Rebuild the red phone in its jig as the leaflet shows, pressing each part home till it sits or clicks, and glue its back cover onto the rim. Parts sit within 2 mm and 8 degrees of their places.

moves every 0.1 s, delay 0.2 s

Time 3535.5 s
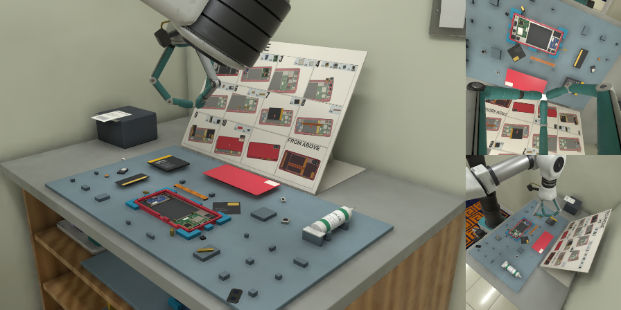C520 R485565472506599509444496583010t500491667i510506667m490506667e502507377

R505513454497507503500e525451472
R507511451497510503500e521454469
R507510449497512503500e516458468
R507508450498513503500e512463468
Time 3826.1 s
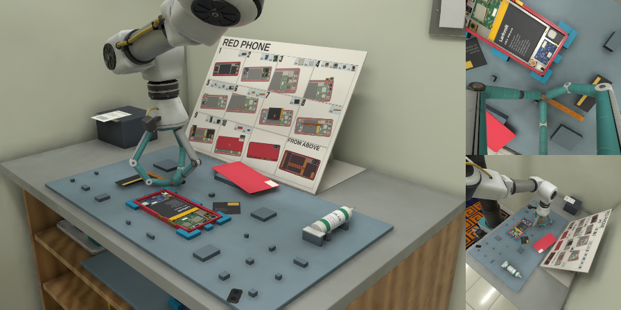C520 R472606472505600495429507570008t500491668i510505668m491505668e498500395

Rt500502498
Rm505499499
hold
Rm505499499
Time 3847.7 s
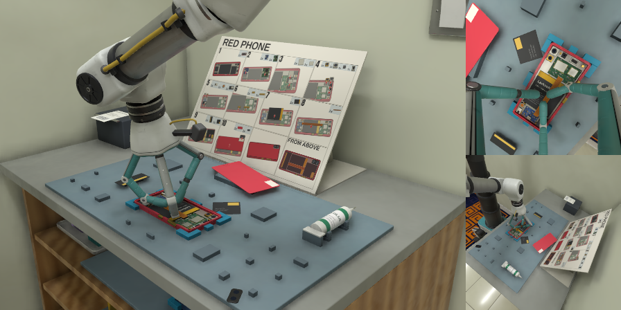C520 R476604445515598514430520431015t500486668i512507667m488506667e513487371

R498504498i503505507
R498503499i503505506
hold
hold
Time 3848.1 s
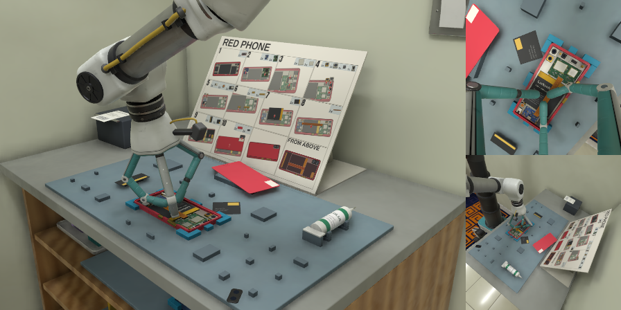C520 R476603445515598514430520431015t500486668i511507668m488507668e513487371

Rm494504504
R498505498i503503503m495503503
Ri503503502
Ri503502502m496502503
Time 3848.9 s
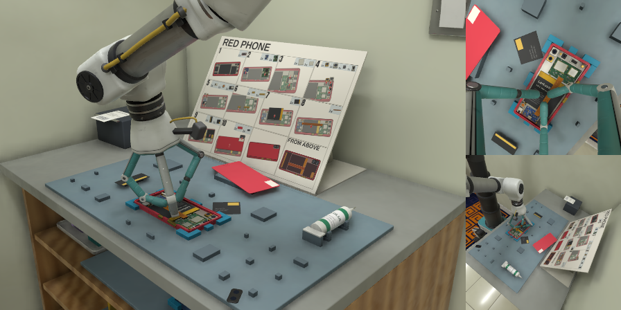C520 R476603445515598514430520431017t500486668i512508669m487509669e513487371

R498504499500493500500m497501502
R498504499500492499500i503502501
R498504499500492499500i503501501m498501502
hold
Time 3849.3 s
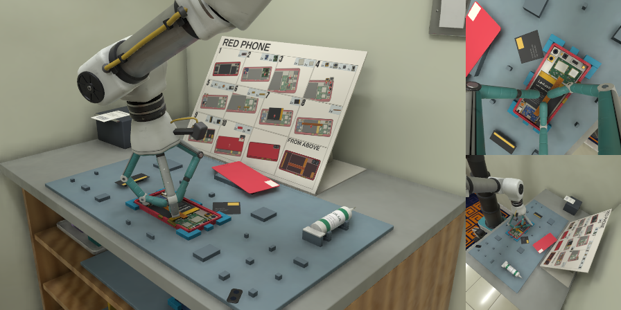C520 R476603445514598515433520429017t500486668i512508668m487508669e513487371

Ri503500502m498502502
Rm498502502
hold
Ri502499502m499502502
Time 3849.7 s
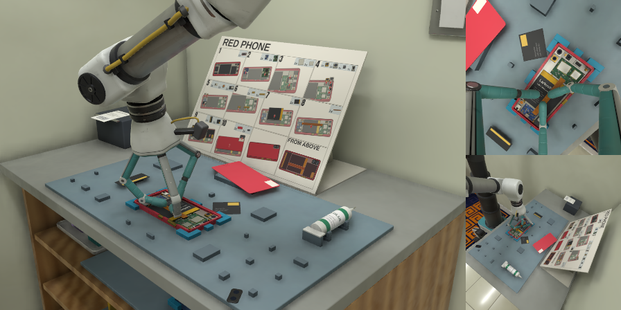C520 R476603445513598516438521424017t500486668i513508668m487506668e513486371

Rm499503501
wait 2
R499502499i501499502m500503502
R499501499
R499499499
R499498499m500502501
R499495499
R499492499i499500499m500500499e503491500
R499491500m501498499
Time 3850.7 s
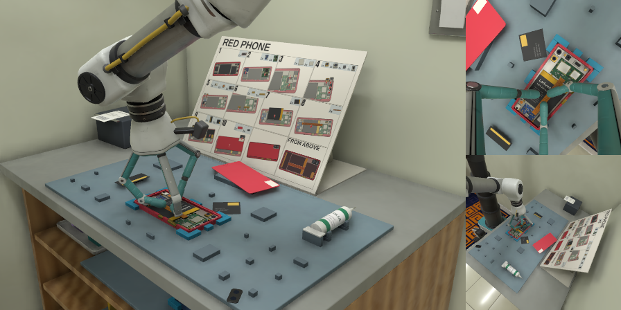C520 R476603445513598516438520424017t500486668i514506669m487509669e513486370

R498492500
R498495499500500500500i499500499
hold
hold
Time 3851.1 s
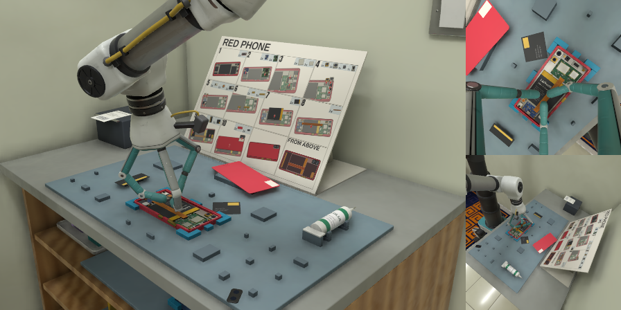C520 R476600445513598516438521424016t500486668i513506668m488508668e514484370

hold
hold
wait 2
R498501500501504501500t500495500i505503500m495502500
R497501499501509503500t500489500i509506500m490505500
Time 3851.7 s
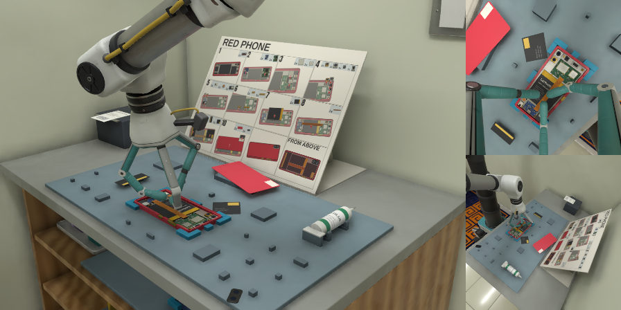C520 R476599444513598516438521424015t500486668i512507668m488507668e514483370

R495501498502518506500t500487500i511507500m488506500
R494501497503525509500
R493501497503531511500
R493501497503534512500
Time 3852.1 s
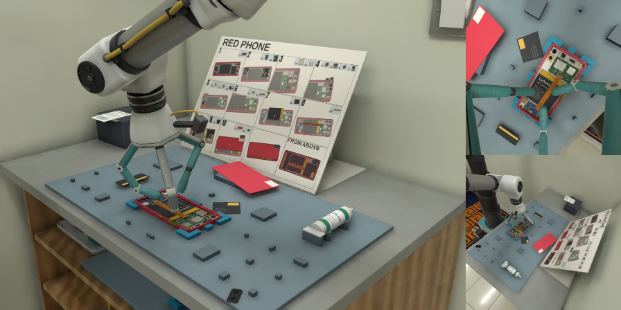C520 R475599444511598516428519433040t500473668i522513668m477513668e514484369

R492501496503535512500
R492501496502535512500
R492501496501535513500
R492501497501535513500
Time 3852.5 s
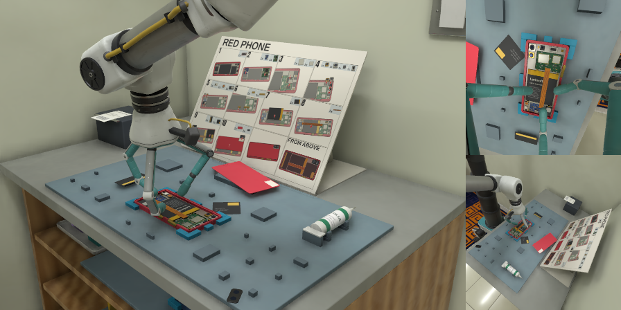C520 R472600443504599516407509466044t500472668i524514668m475514668e514488363

R492501497500535513500e499504488
R492501496499534512500
R493501496498534512500
R492501497498534512500
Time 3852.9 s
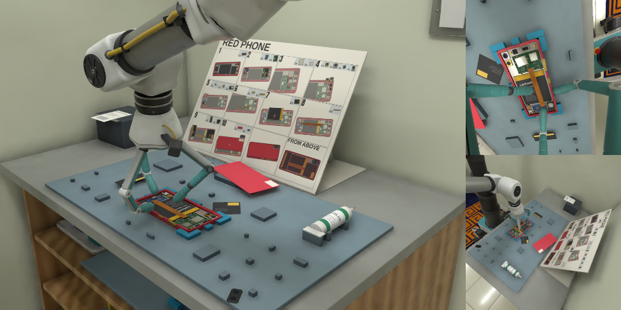C520 R470600442496598517400495506044t500472668i524514668m475514668e513491357

R493502497497534512500
R493502497497533512500
R494502497497529511500
R494501497497524509500
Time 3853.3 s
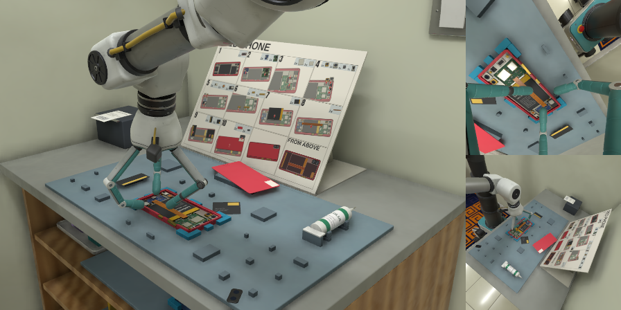C520 R467600441489598517412483544044t500472668i524514668m475514668e512493353

R495501498497517506500
R496501499498512504500
R497503499
R498506499
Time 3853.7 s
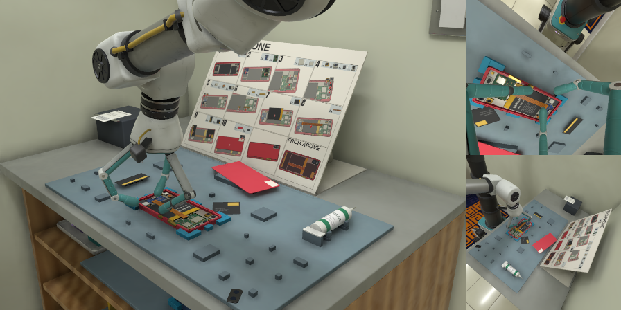C520 R466600441484597517429476566044t500472668i524514668m475514668e511494350

R499507499
R499508500500500500500
R498509500
R498510500
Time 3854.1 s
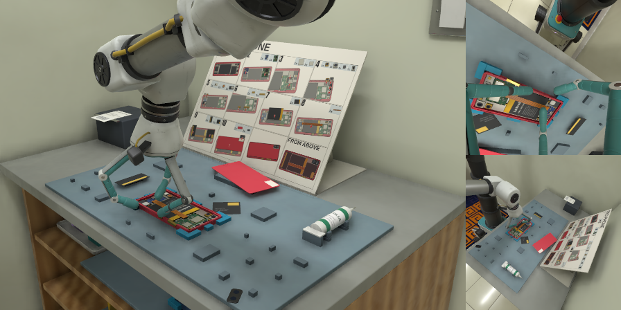C520 R466602440483597517432476569043t500472667i524514668m475514668e511495350

R498511500m500500499
R497511500t500497503
Rt500495505
R496510501t500494506
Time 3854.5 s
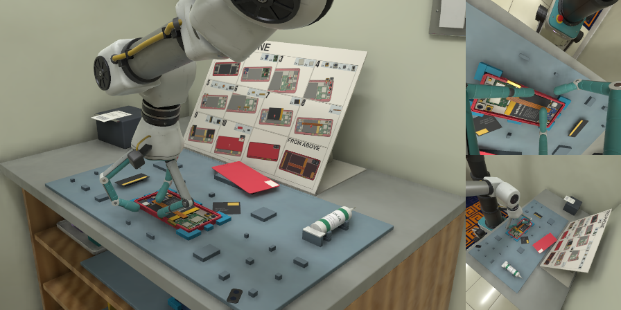C520 R466603440484597517432476569041t500475664i524514668m475514668e511496350

Rt500492507
Rt500491508
R497509500
Rt500489509
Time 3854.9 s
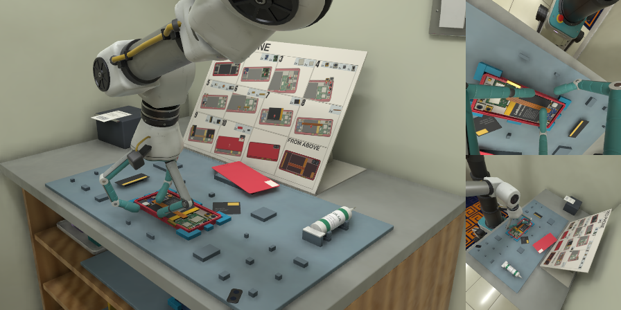C520 R466603440484597517432477569040t500476663i524514668m475514667e510496351

Rt500488509
hold
Rt500487508
hold
R498507498t500487508
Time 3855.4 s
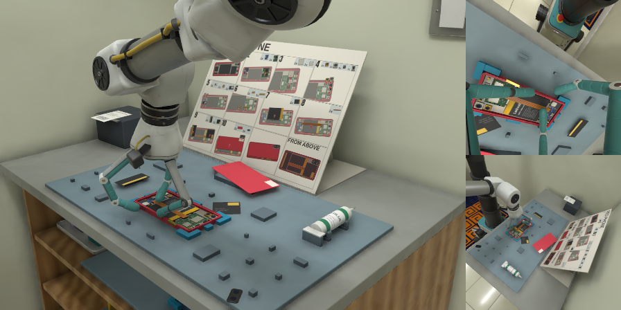C520 R466603441484597517432477569041t500476665i524514668m475514667e510496351

R498501498t500486508
R498496498
R500494496t500487506
R501496495
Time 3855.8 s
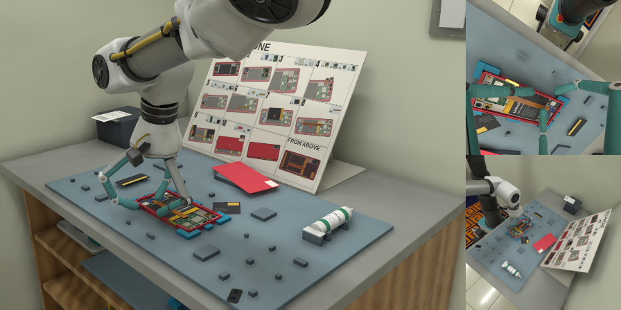C520 R465602441484597517432477569042t500474667i524514668m475514667e511496351

R501501496
R500506498t500496501e501497502
R499509498t500497500
R499511498t500498500
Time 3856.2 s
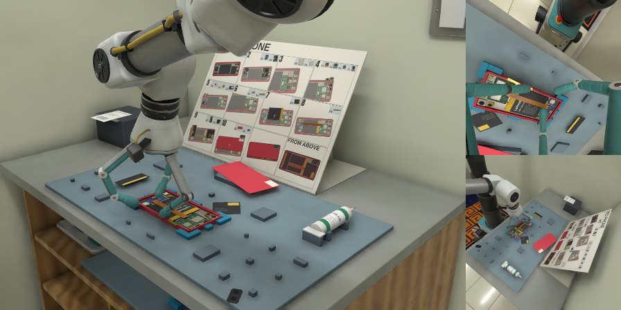C520 R466600440483597517432476569047t500466671i524514668m475514667e511495350

R499512498
R499513499t500497502
R498514499t500496503
R498513499
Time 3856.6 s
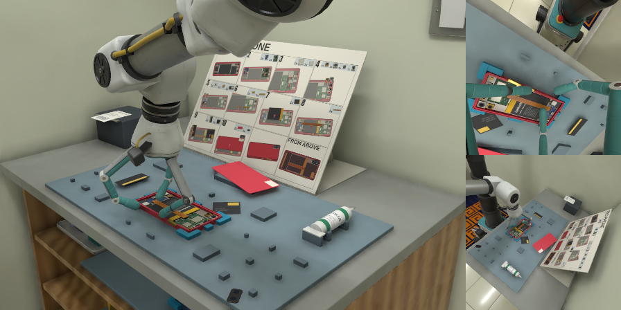C520 R466602440484597517432477569044t500471666i524514668m475514667e511495350

R497512499t500494506
Rt500493507
Rt500492508
Rt500490508
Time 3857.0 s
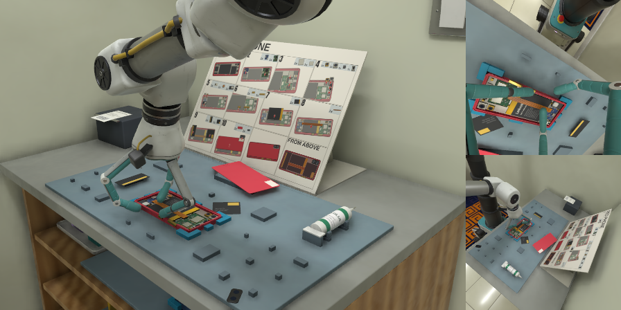C520 R467603440485597517432477570042t500474664i524514668m475514667e511495351

Rt500490509
hold
Rt500490508
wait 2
R496508500
R496504500
R496501500
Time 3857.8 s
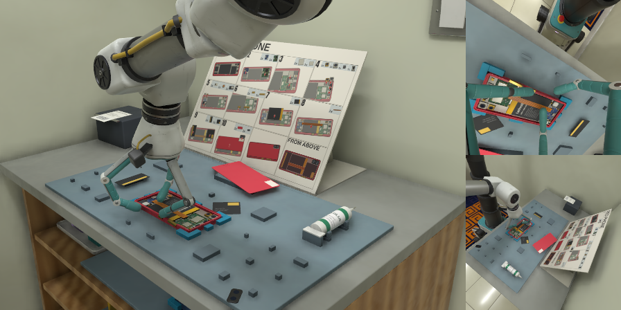C520 R467603440485597517432478570042t500474665i524514668m475514667e511495351

R496499500
R496499500
R496500500
R496501499t500496502
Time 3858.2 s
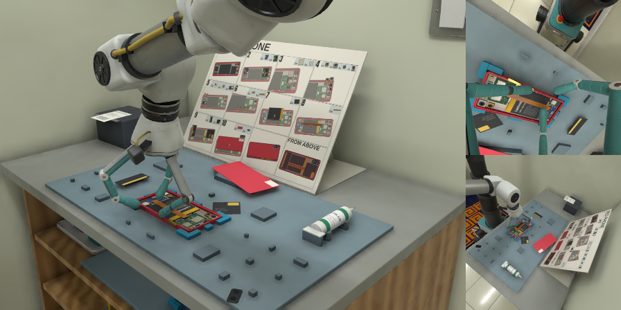C520 R466601440484597517432477569045t500470670i524514668m475514667e511495351

Rt500497501
Rt500498500
Rt500499500
Rt500500499
Rt500501499
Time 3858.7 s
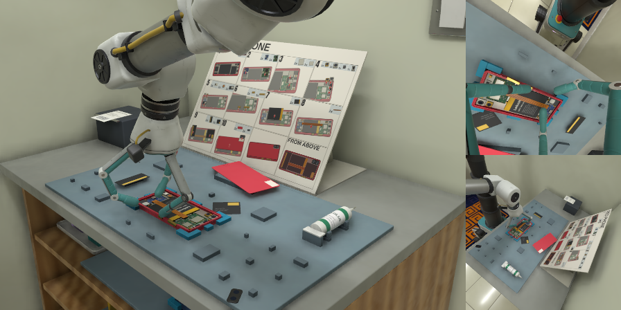C520 R466601441483597517432476569046t500467671i524514668m475514667e511495350

Rt500502499
Rt500502499
Rt500502499
R499502500t500502499
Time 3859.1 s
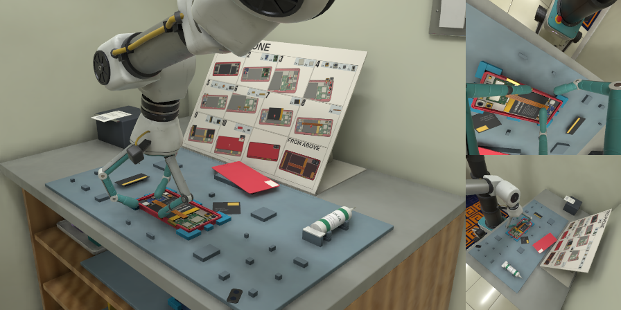C520 R465601440483597517432476569045t500469669i524514668m475514667e511495350

R499503500
hold
hold
hold
R498502500
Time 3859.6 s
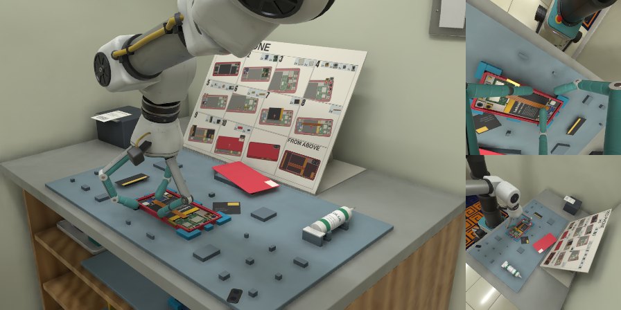C520 R466602440483597517432476569044t500472668i524514668m475514667e511495350

R498503500
hold
hold
hold
R498504500
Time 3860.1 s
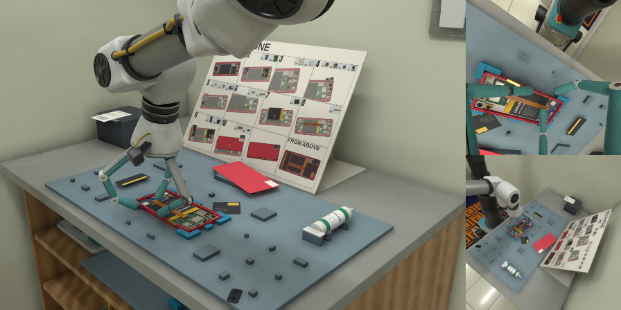C520 R466602440483597517432476569043t500472667i524514668m475514667e511495350

R498505500
Rt500498501
hold
hold
R497506500
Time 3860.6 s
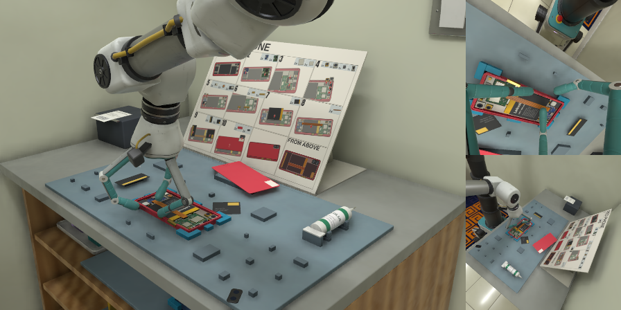C520 R466602440483597517432476569043t500473666i524514668m475514667e511495350

R497507500t500497503
hold
Rt500496504
hold
Rt500495505
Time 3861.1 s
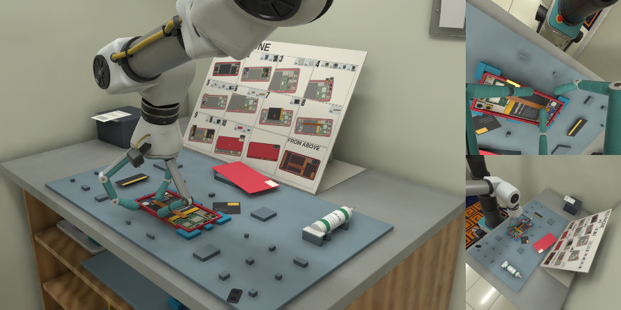C520 R466602440484597517432476569042t500473665i524514668m475514667e511495351

hold
Rt500494506
hold
R497507500
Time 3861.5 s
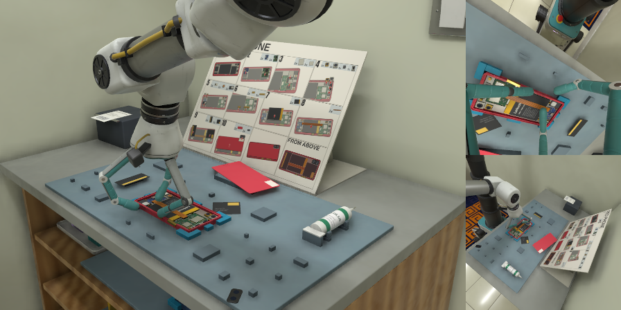C520 R466602440484597517432477569042t500473666i524514668m475514667e511495351

R497508500t500493505
R497510500
R497511500t500493506
Rt500493506
Rt500492506
hold
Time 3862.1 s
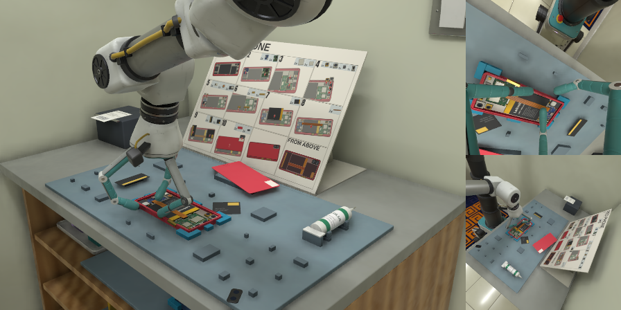C520 R466602440484597517432477569043t500473666i524514668m475514667e511496351

hold
R497512500
R498514500t500491507
hold
Rt500491507
R497513500
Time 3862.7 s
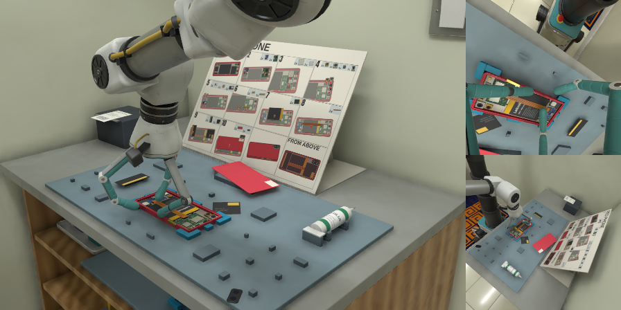C520 R466602440485597517432477569042t500474666i524514668m475514667e511496351

hold
R497513500
hold
Rt500490507
hold
hold
R497514500
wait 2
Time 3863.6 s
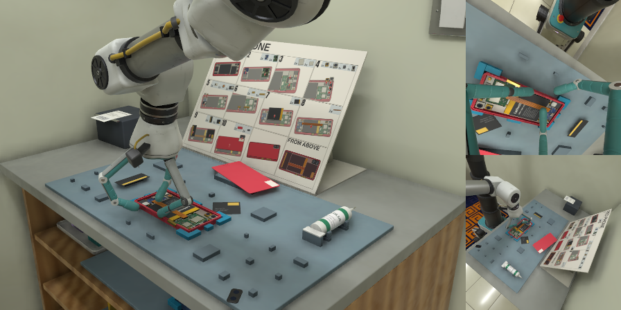C520 R466603440485597517432478570042t500474665i524514668m475514667e511496351

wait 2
R497512500
R497510500
R497508500
R497506500
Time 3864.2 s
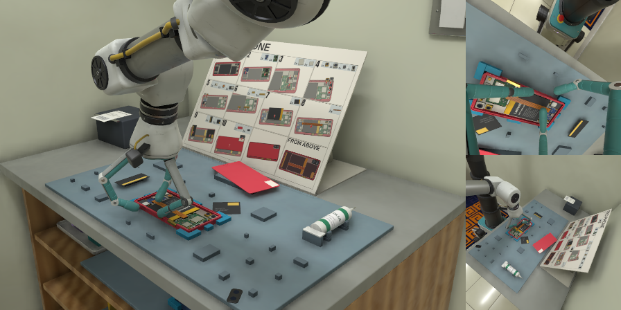C520 R466603440485597517432478570042t500474665i524514668m475514667e510496352

R497504500
R498504499t500492507
R498505499
hold
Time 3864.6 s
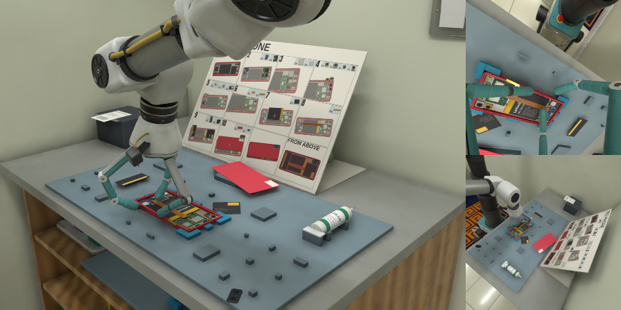C520 R465602441484597517432477569043t500472667i524514668m475514667e511496351

R498506499
hold
Rt500493504
hold
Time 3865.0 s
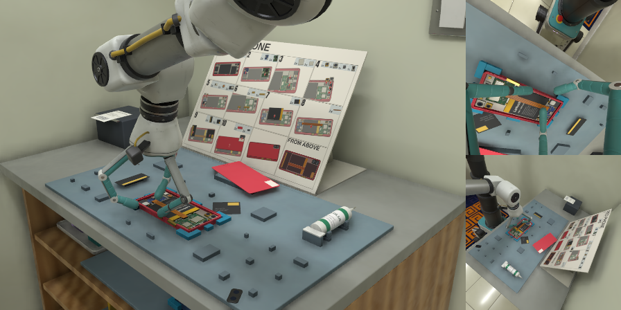C520 R465602441484597517432477569044t500472668i524514668m475514667e511495351

hold
R498505499
R498502499t500494503
R498497499500500500500
R498492499498500499500
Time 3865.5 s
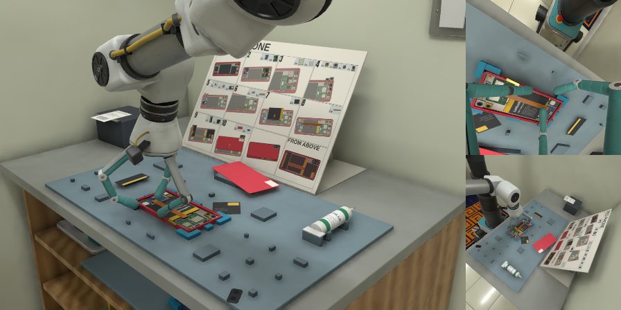C520 R465601441484597517432477569044t500471668i524514668m475514667e511495351

R498487500495500495500
R497483502492500492500t500501499
R496482502489500489500t500505497
R496483502489500489500t500505497
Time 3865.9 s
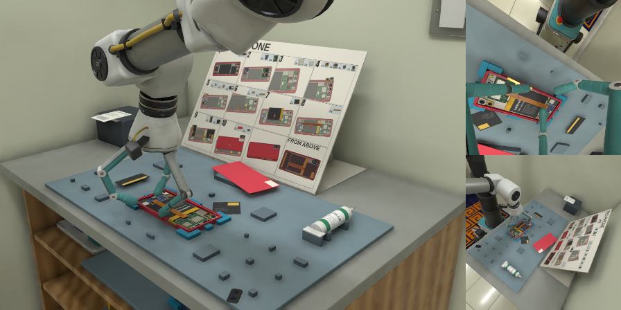C520 R465599440485598515432479570048t500466671i524514668m475514667e511495352

R496487501490500491500e500496532
R497491501493500494500t500502499e500495524
R498496500496500496500
hold
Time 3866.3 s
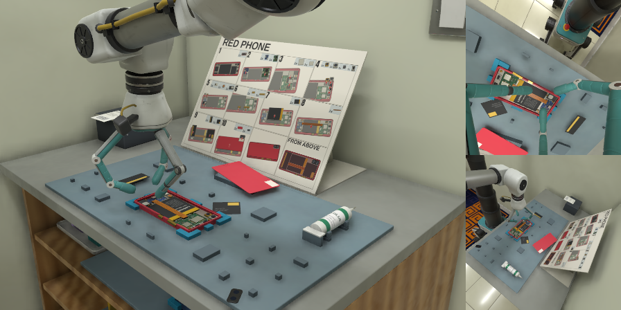C520 R465594440497600504430495571044t500471668i524514668m475514667e511494362

hold
hold
R498499500
R498497500
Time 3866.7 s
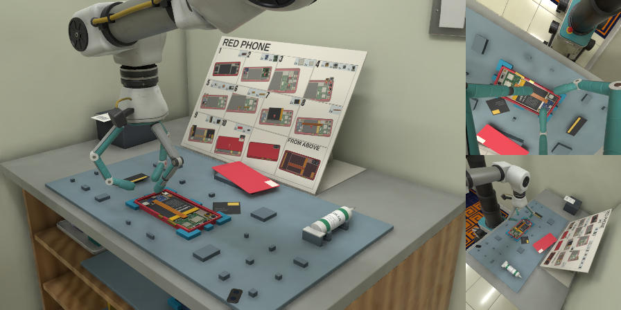C520 R466592440500600500430500571044t500472668i524514668m475514667e511493365

hold
hold
hold
hold
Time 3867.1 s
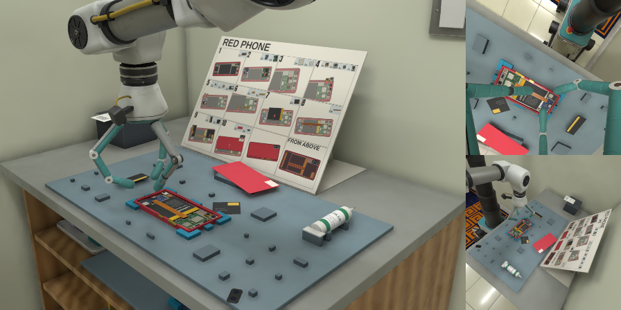C520 R465592440500600500430500571043t500472668i524514668m475514667e511493365

Rt500497504i503501504m498502504
Rt500482518i514508518m486509518
Rt500458529i535520529m465520530
Rt500445524i542525525m458524525
Rt500458511i534520512m466519512
Ri523513502m478513502
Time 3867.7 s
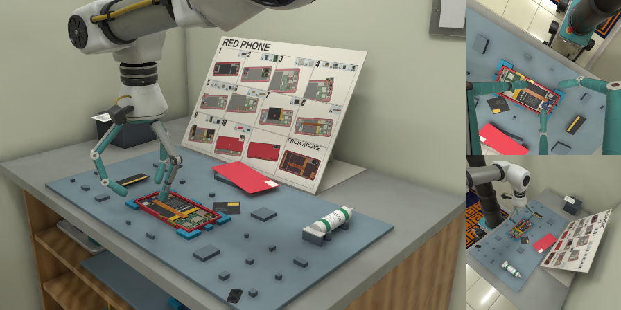C520 R465592440500600500430500571089t500448689i543525689m457525689e511493365

Rt500493499
Ri505503499m495503499
Rt500498500
R500500500500502500500t500506501i495497500m505497500
